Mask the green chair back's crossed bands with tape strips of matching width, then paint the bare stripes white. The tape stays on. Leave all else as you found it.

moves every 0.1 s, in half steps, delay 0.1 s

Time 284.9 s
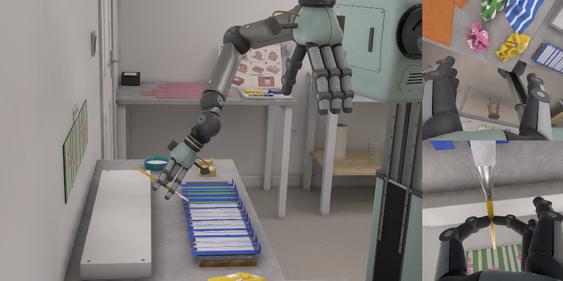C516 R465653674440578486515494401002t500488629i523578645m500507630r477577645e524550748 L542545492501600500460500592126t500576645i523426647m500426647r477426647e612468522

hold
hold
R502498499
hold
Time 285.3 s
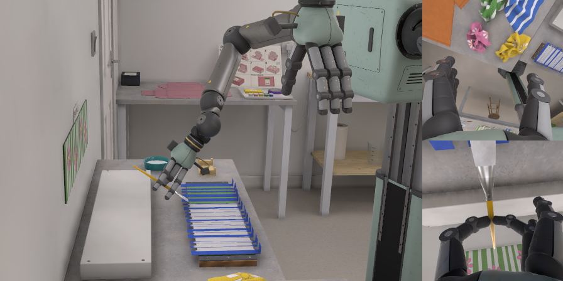C516 R466653674439578486515494401002t500488629i523578645m500507630r477577645e524550748 L542545492501600500461500592126t500576645i523426647m500426647r477426647e612468522

hold
hold
R512484504500506504500
R523470511500512507500
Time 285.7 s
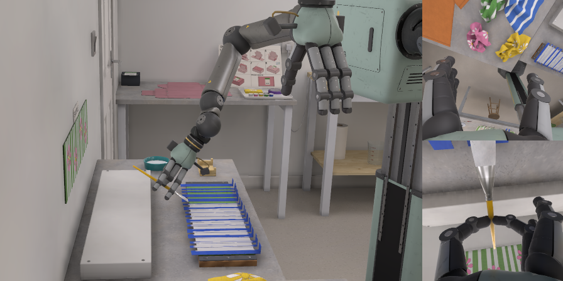C516 R465653674439578486515494401002t500488629i523578645m500507630r477577645e524550748 L542545492501600500460500592126t500576645i523426647m500426647r477426647e612468522

R534456528500518512500
R534452545501522516500e521482527
R515466570500516512500e529472536
R490486591e538466542
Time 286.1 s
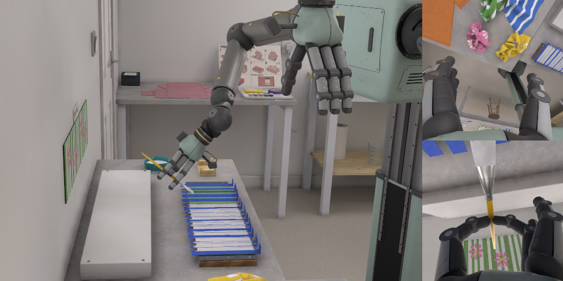C516 R471645680432573494503495400002t500488629i523578645m500507630r477577645e528547753 L542545492501600500461500592126t500576645i523426647m500426647r477426647e612468522

R476498602e542466542
R475502600e538468535
R474504603
R475502600
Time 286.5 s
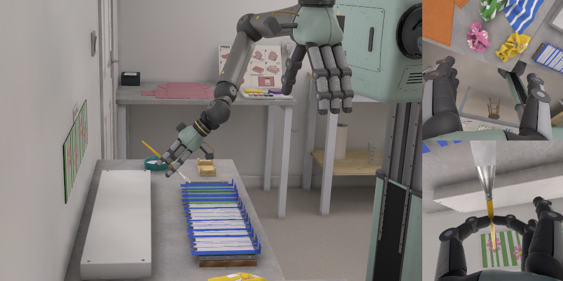C516 R467644701431572496501495400002t500488629i523578645m500507630r477577645e536539762 L542545492501600500461500592126t500576645i523426647m500426647r477426647e612468522

R476500599
R476500602
R475500600
R474500598
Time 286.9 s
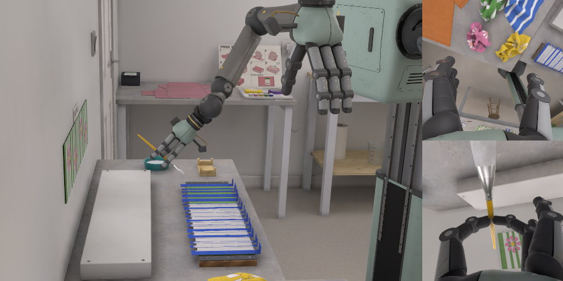C516 R461644723431572496501495400002t500488629i523578645m500507630r477577645e544534767 L542545492501600500460500592126t500576645i523426647m500426647r477426647e612468522

R475502600
R474502603
R476500599
R475500597
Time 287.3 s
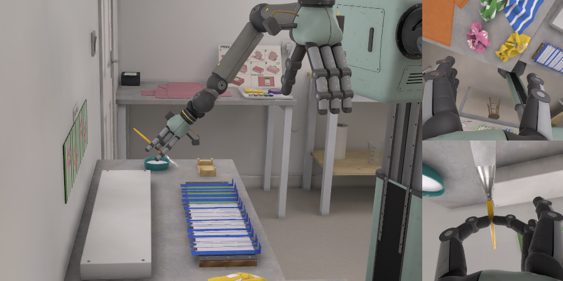C516 R455645745431572496501495400002t500488629i523578645m500507630r477577645e547532769 L542545493501600500460500592126t500576645i523426647m500426647r477426647e612468522

R476500599
R475500600
R475500597
R477500592
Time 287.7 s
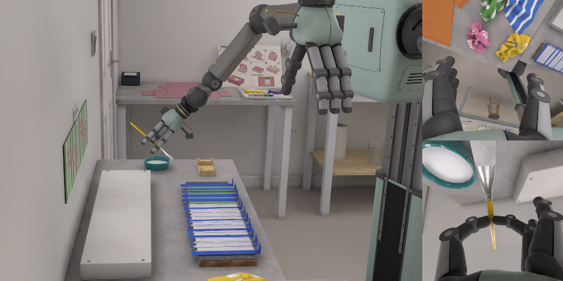C516 R449646767431572495501494400002t500488629i523578645m500507630r477577645e546533769 L542545493501600500461500592126t500576645i523426647m500426647r477426647e612468522

R482498574
R491498550
R496498524
hold
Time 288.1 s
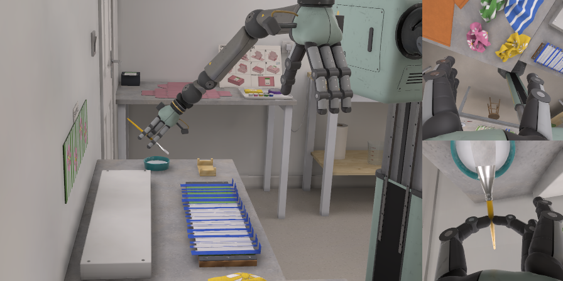C516 R444646783431572495501494400002t500488629i523578645m500507630r477577645e543537767 L542545493501600500461500592126t500576645i523426647m500426647r477426647e612468522

hold
hold
hold
hold
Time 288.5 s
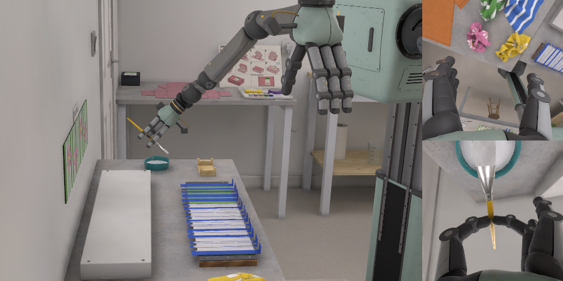C516 R444646784431572496501494400002t500488629i523578645m500507630r477577645e542538766 L542545493501600500460500592126t500576645i523426647m500426647r477426647e612468522

hold
R502496499
hold
hold
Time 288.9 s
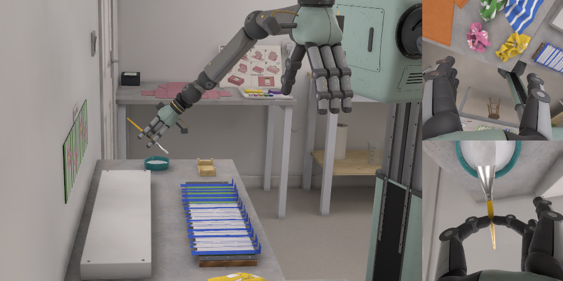C516 R444646784431572496501495400002t500488629i523578645m500507630r477577645e542538766 L542545493501600500461500592126t500576645i523426647m500426647r477426647e612468522

hold
R483500503
R463508509e464532473
R458526507e453552458
